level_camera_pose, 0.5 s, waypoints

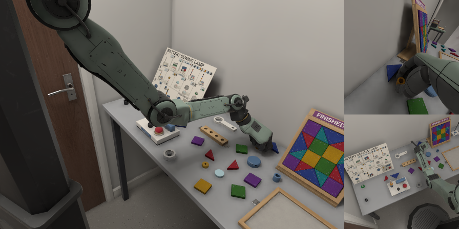R 410 680 812, 24 93 27, 75 0 -66, 18, tips 19 36 148, 31 71 150, 8 74 150, -14 48 75. Base. Camera 704, 1 54 84, 100 -2 0
R603670453524593527575500434018t500500500i500500500m500500500r500500500 B500500500

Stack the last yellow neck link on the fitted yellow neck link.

R599663454522593528578500438003t501513497i499493498m500492497r500501496
